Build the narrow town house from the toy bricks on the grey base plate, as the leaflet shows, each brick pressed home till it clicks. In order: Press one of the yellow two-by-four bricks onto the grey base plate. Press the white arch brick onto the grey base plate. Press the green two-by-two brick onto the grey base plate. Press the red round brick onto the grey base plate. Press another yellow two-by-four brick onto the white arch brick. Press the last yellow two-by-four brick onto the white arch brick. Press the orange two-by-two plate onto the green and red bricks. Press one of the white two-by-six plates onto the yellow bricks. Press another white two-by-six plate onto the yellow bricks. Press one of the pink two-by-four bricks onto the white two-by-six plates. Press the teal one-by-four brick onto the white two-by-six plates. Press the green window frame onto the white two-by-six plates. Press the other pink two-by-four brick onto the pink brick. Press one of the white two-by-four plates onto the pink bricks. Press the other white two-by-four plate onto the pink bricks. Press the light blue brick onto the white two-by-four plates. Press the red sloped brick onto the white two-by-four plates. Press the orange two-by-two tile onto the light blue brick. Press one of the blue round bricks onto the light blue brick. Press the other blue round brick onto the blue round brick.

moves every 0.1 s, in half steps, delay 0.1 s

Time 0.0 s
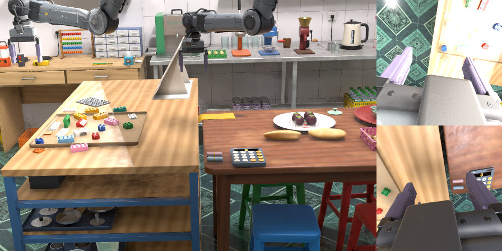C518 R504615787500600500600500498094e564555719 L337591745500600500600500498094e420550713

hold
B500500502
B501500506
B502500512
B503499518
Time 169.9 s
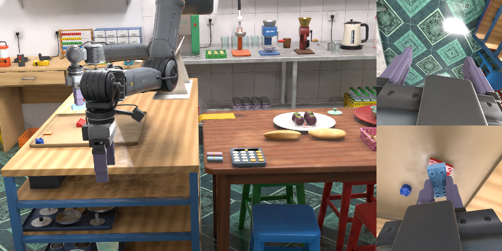C518 R378644774499600500453500588025e468587775 L444622532500600500502500600094e476580616

R508486607500486500500
R510486609500486500500
R510486606501484501500
R508486604503484500500
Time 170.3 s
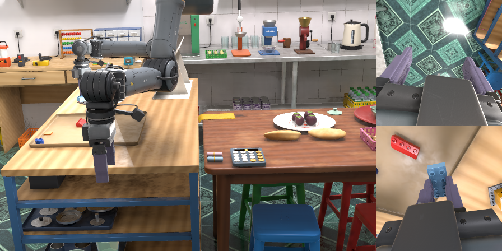C518 R380641798500600499443500582025e467587779 L444622532500600500502500600094e476580616

R510488606501486499500
R508488607500486500500
R510486606500486500500
R510486606500486500500
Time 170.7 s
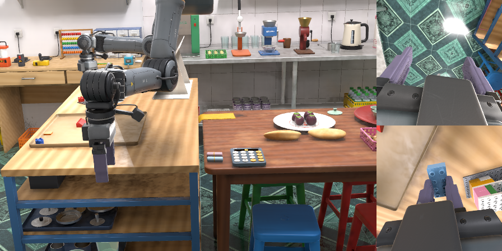C518 R382638822500600499434500575025e463586785 L444622532500600500502500600094e476580616

R510486606500486500500
R510486606503488500500
R508490599503492500500
R508496588500496500500
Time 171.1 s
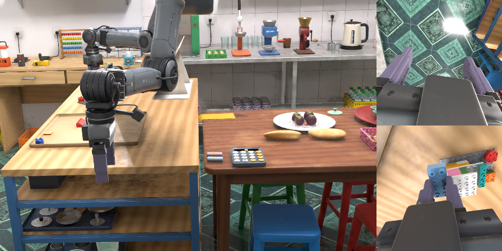C518 R384635845500600500427500568025e458582796 L444622532500600500502500600094e476580616

R504502559
R504510531
R503514511
R502510504
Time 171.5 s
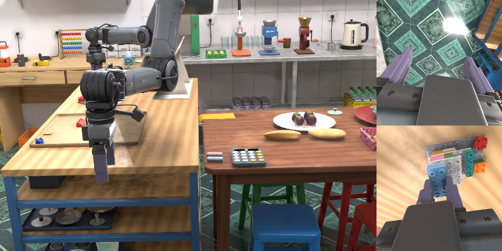C518 R385636856500600499426500567025e456578805 L444622532500600500502500600094e476580616

R500506500
hold
hold
hold
R499506499
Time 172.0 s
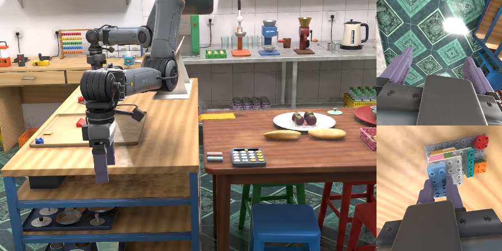C518 R385637857500600500426500567025e456578806 L444622532500600500502500600094e476580616

R499512499501498501500
R499510499
R500506500
R501502501
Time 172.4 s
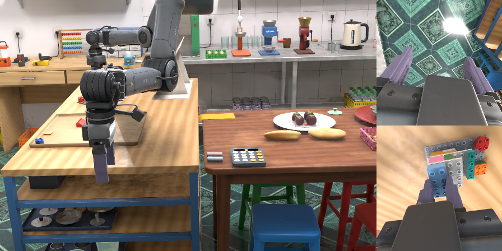C518 R385639856499600500426499567025e457578806 L444622532500600500502500600094e476580616

R503500500
R501502499
R499504499
R500518497
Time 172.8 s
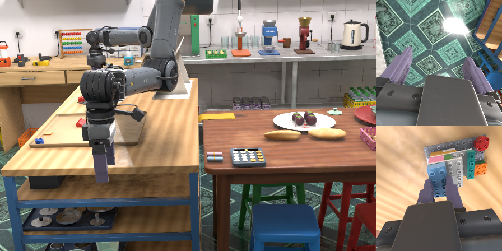C518 R385639856499600500426499567025e457578806 L444622532500600500502500600094e476580616

R506532494
R508534494
hold
hold
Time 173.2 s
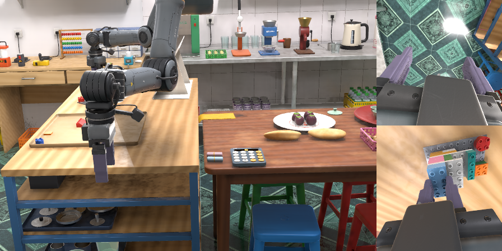C518 R385640857499600500426499567025e458578807 L444622532500600500502500600094e476580616

R504514496
R501500499500500500510
R500498500500500500507
hold
hold
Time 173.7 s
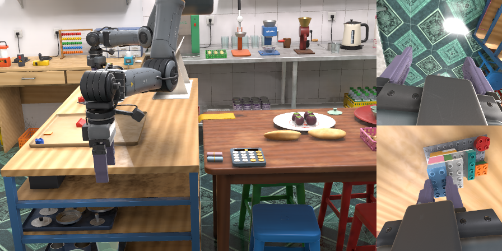C518 R385640856499600500426499567025e457578807 L444622532500600500502500600094e476580616

R500498500
hold
R501498499
R500486497
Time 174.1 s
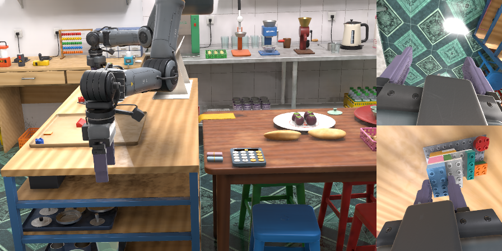C518 R385640856499600500426499567032e457578807 L444622532500600500502500600094e476580616

R498474490499500499540
R495472456499504499540
R491480422500510500540
R493498403500520500540
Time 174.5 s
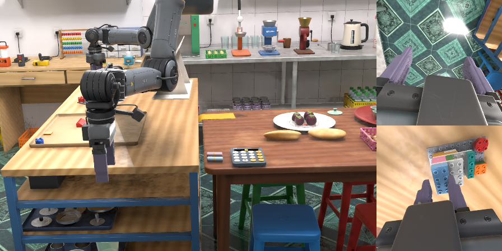C518 R385635852499600500426500568037e457579802 L444622532500600500502500600094e476580616

R493510400500528500527
R492514401500534500500
R491516400500536500500
R492518398499534499500
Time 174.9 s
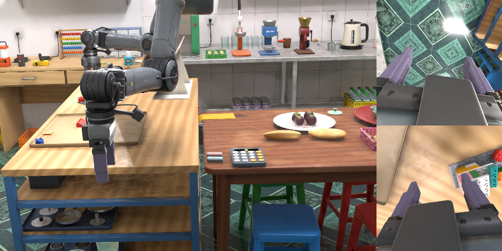C518 R383636831499600501441499581078e462584790 L444622532500600500502500600094e476580616

R493518400499534499500
R492516401500536500500
R492516401500536500500
R492516398499534501500
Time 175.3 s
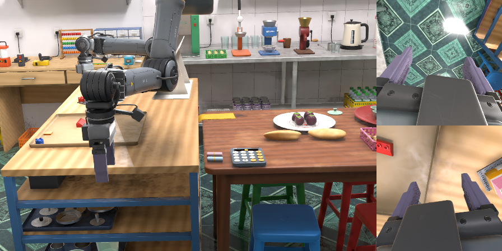C518 R381640808500600501466499594078e467587783 L444622532500600500502500600094e476580616

R492516398499534501500
R492518401500534500500
R492522404500534500500
R492540418500526500500
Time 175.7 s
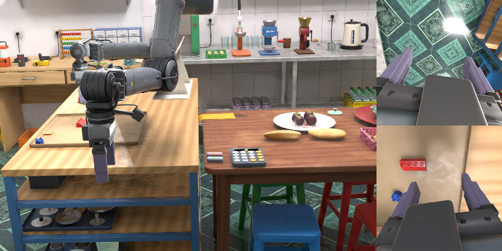C518 R379643786500600501492499600078e470588779 L444622532500600500502500600094e476580616

R494556436497516500500
R496552466497508500500
R500538489
R500520500
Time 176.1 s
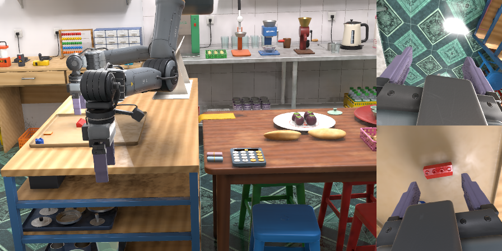C518 R378654772500600500506500600078e468587776 L444622532500600500502500600094e476580616

hold
hold
hold
R501510501500502500494
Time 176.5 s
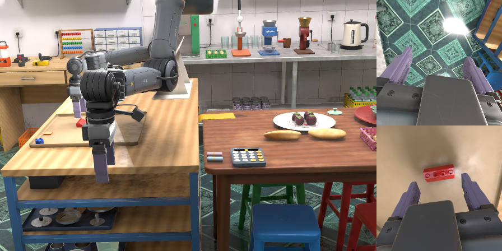C518 R378656772500600500506500600078e468587776 L444622532500600500502500600094e476580616

R501522501
R500534500
R497542500501500501500
R500536500
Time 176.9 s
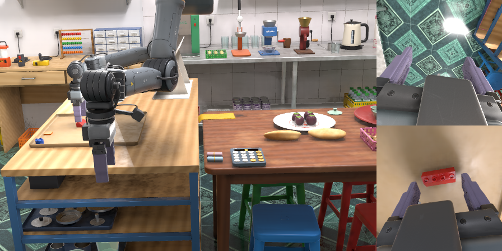C518 R378662772500600500507500600073e467587776 L444622532500600500502500600094e476580616

R500522500
R500510500
hold
hold
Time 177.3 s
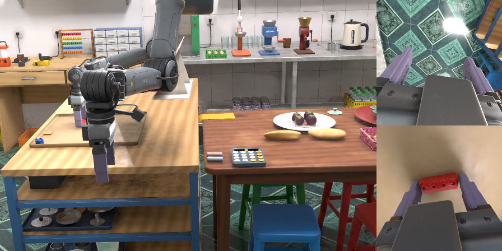C518 R378666772499600501507499600072e465587777 L444622532500600500502500600094e476580616

R500500500500500500460
R500500500500500500460
R500500500500500500460
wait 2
R500500500500500500490
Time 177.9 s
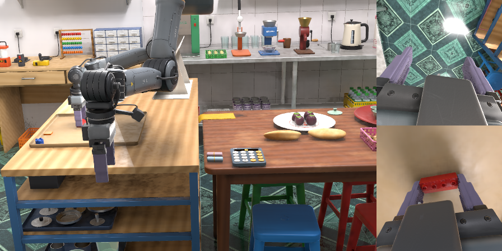C518 R378666772499600501507499600063e466587777 L444622532500600500502500600094e476580616

R500496500500500500490
R500482500500500500490
R500466503
R502442516500492500500
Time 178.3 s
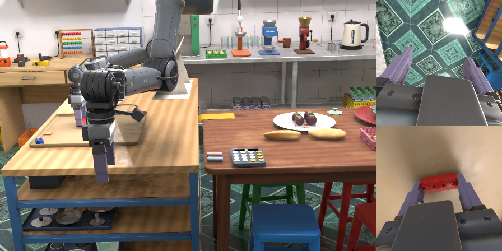C518 R378665772499600501507499600062e466587777 L444622532500600500502500600094e476580616

R501428531500482500500
R498440542499474499500
R500462547500468497500
R500476544501464499500
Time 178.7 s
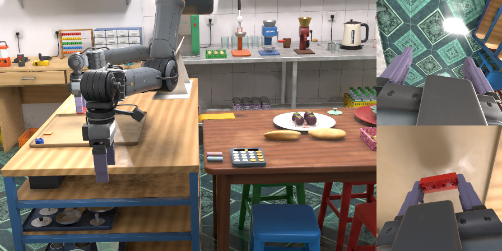C518 R378651778499600500495500600062e469588778 L444622532500600500502500600094e476580616

R501482542500462500500
R501484542500462500500
R500486544500464500500
R500488544500464500500
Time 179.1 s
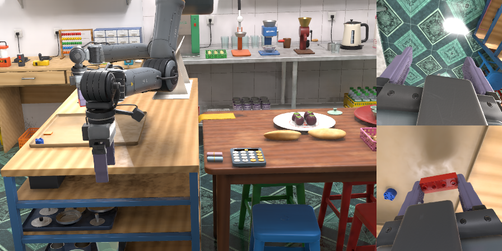C518 R379647788500600500467500594062e468587779 L444622532500600500502500600094e476580616

R500488544500464500500
R500488544500464500500
R500490544500462500500
R501490542501462499500
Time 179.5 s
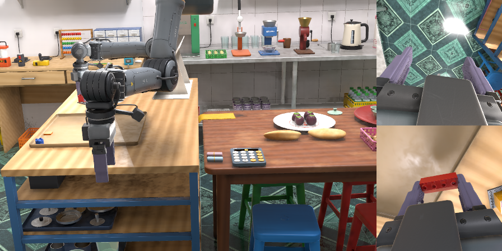C518 R378644797499600500442500581062e466587781 L444622532500600500502500600094e476580616

R500488544501464501500
R500488544500464500500
R502490544500464500500
R500488544500464500500
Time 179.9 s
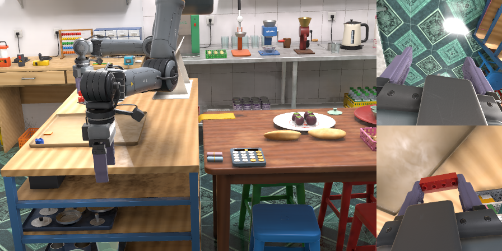C518 R379642807499600500421500561062e463586784 L444622532500600500502500600094e476580616

R500488544500462500500
R500488544500462500500
R501490542500464500500
R501490542500464500500
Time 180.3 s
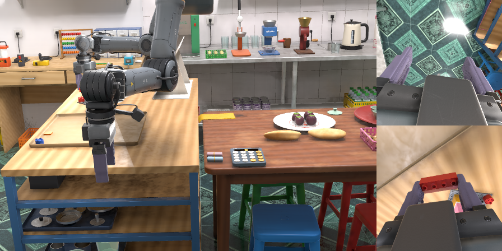C518 R378639817499600500407499536062e459584787 L444622532500600500502500600094e476580616

R500488544501464499500
R500488544501464499500
R500488544500462500500
R501490545500462500500
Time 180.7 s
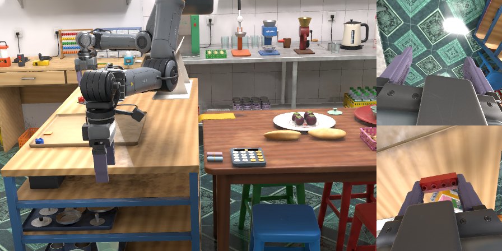C518 R378637826500600500400500509062e455581792 L444622532500600500502500600094e476580616

R500488544500464500500
R501488542500464500500
R500488544500464500500
R500490544500464500500
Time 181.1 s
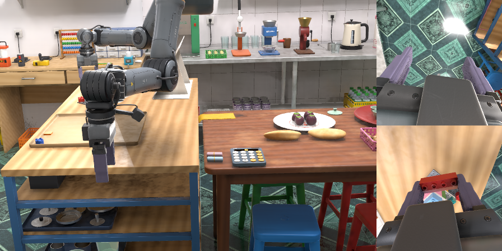C518 R379634836500600500402500480062e451578799 L444622532500600500502500600094e476580616

R501488545500464500500
R502488544500462500500
R500488544500462500500e492480534
R500488547500464500500
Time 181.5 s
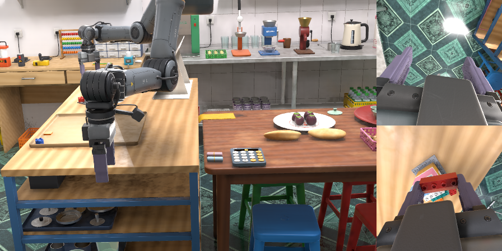C518 R379632846500600500412500453062e449573807 L444622532500600500502500600094e476580616

R501492548500464500500
R500506555500468500500
R500522558499474501500e507468556
R501530540500486503500
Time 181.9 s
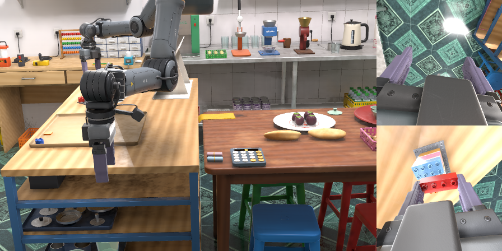C518 R379631857501600499428500431062e448566818 L444622532500600500502500600094e476580616

R500532514501496501500
R500526500
R500514500
R500506500
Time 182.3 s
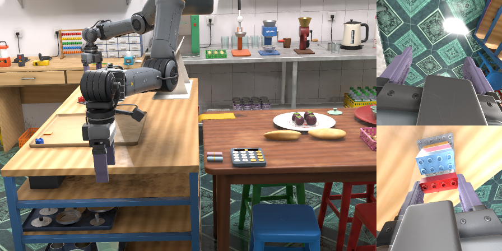C518 R379637862500600499433500426062e449564823 L444622532500600500502500600094e476580616

R500502500
hold
hold
R501512499500498500500
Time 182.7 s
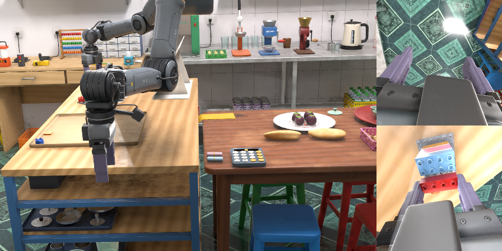C518 R379638862500600500432500426062e449564823 L444622532500600500502500600094e476580616

R503524497500498497500
R503520497
R500510497
R503506497
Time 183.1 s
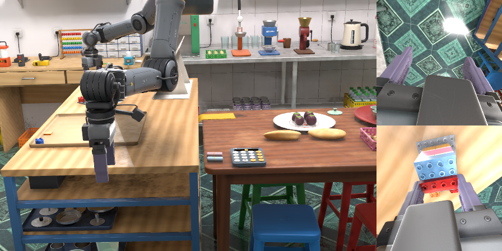C518 R379642862501600500433500426062e449563823 L444622532500600500502500600094e476580616

R503504497
R499502499
R497502500
R500500500
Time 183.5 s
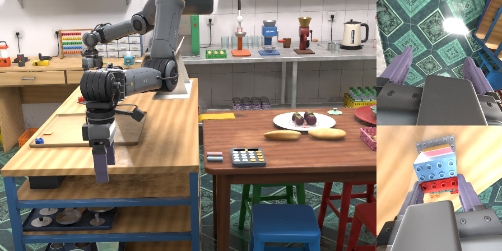C518 R379642861501600500433500426062e449564823 L444622532500600500502500600094e476580616

R506504500
R508518497
R510532493
R510534493
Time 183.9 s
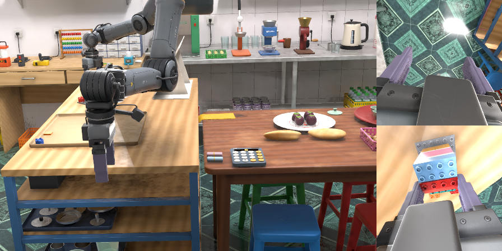C518 R380643861501600500433500426062e450564823 L444622532500600500502500600094e476580616

hold
hold
R507514496
R501502499500500497510
R500500500500500497507
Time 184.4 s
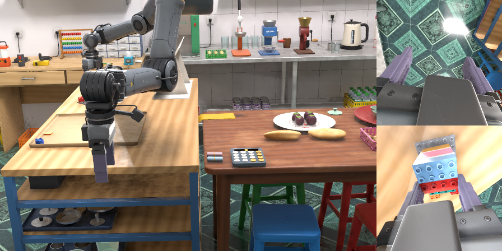C518 R379644862500600500433500426062e450564823 L444622532500600500502500600094e476580616

R500500500500500500500
hold
hold
R500498500
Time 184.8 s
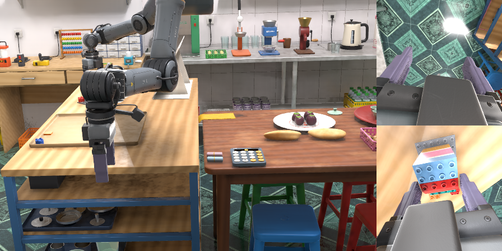C518 R380644862501600500433500426072e450564824 L444622532500600500502500600094e476581616

R500498500
R500492500
R499482499500500503500
R499470499
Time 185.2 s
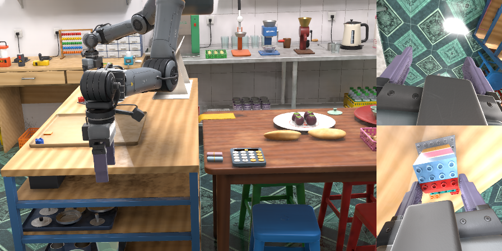C518 R380643861501600500433500426069e449564824 L444622532500600500502500600094e476580616

R501462501
R500466503
R500478500
R501490499
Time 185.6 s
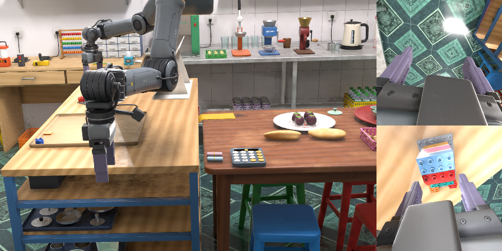C518 R379635862499600500433500426069e450564823 L444622532500600500502500600094e476580616

R500496500
hold
hold
B500501501
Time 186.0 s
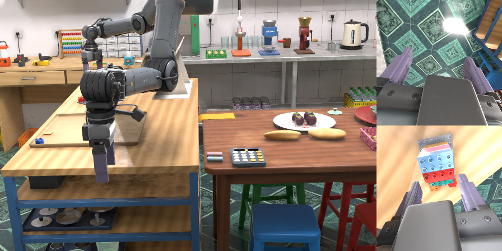C518 R379634861500600500433499426069e449564823 L444622532500600500502500600094e476580616

B501506510
B502516526
B503527543
B503535556
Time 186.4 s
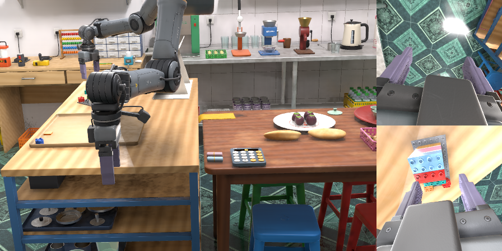C518 R374634855500600500436500423069e445564818 L450623528500600500499500600094e479580612

B503539562
B503539561
B503534554
B503525542
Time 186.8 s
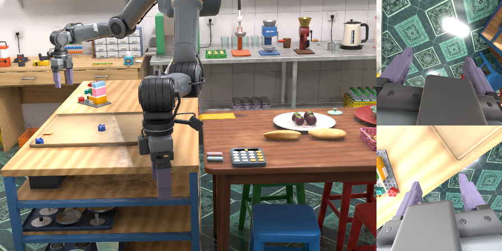C518 R350634813500600499451499413069e426564790 L484622505500600500481500598094e497580593

B502515525
hold
hold
hold
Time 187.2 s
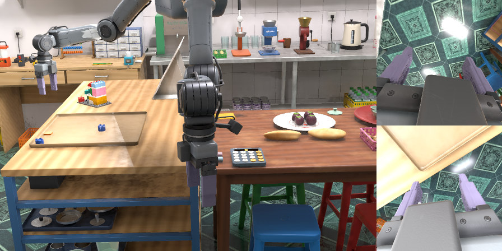C518 R341634791500600500458500409069e419564776 L501622496500600500472500596094e506580586

hold
hold
hold
hold
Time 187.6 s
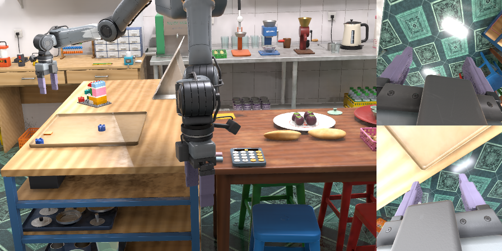C518 R341634793500600500458500409069e419564776 L500622497500600500473500596094e506580586

R503494489500500500476
R504492476500502500500
R506500464500516500500
R506510459500530500500
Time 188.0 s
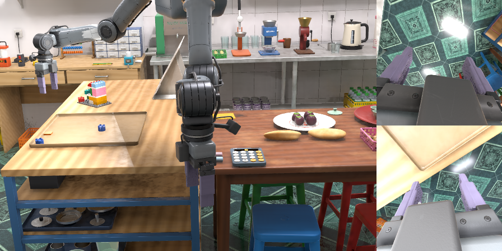C518 R341633790500600500458500409069e419565775 L500622497500600500473500596094e506580586

R505512466500534500500
R504510476500536500500
R502508480500538500500
R504508479500538500500
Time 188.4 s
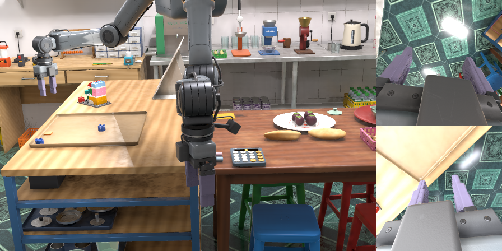C518 R342635783499600500437499423045e422570769 L501622497500600500473500596094e506580586

R502508480500536500500
R502510480500536500500
R501508482500538500500
R502508480500538500500
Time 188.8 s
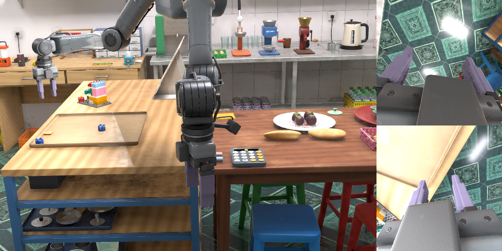C518 R343637778499600500417499444045e425573764 L500622497500600500473500596094e506580586

R504510482500536500500
R504510482500536500500
R504508482500536500500
R502508480500536500500
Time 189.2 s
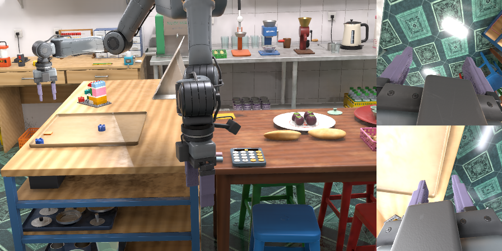C518 R344639774499600500405499470045e427576761 L501622497500600500473500596094e506580586

R502510480500538500500
R501508482500538500500
R502508480500536500500
R502510480500536500500
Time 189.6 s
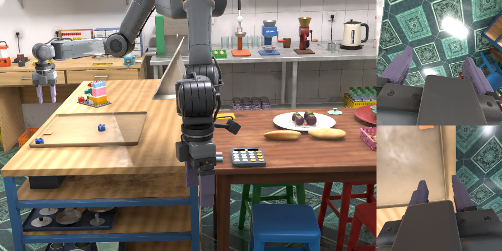C518 R344641770499600500400499499045e430578758 L501622497500600500473500596094e506580586

R504510482500538500500
R504508482500538500500
R502508480500536500500
R502508480500536500500
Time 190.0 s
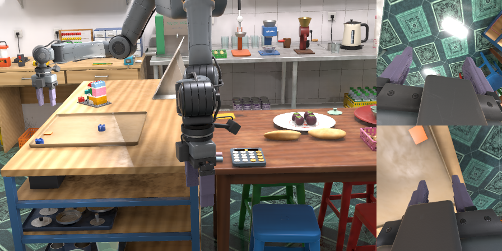C518 R345643766500600500404500527045e432580755 L500622497500600500473500596094e506580586

R502508483500536500500
R504510482500536500500
R502510480500538500500
R502508480500538500500
